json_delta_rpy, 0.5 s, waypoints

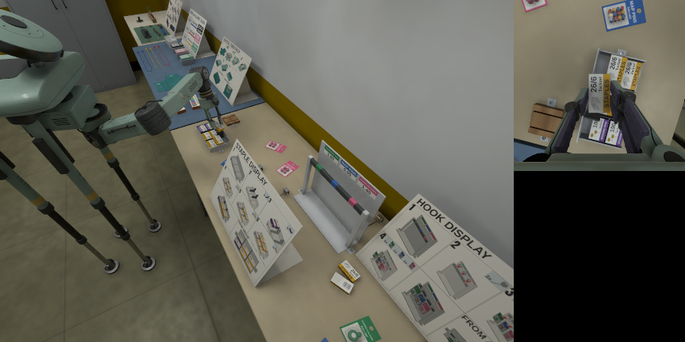R 717 118 99, 19 -22 -96, -83 -55 -3, 35. Base. Camera 798 -942 847, 8 68 -73, 99 -13 -2

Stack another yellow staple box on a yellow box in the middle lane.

{"arm": {"position": {"x": -29.5, "y": 16.0, "z": -7.7}, "rotation": {"roll": -3.7, "pitch": -0.1, "yaw": -13.2}, "grip": 0.00}, "base": {"forward": -0.2, "left": 0.3, "turn_left": 0.0}}
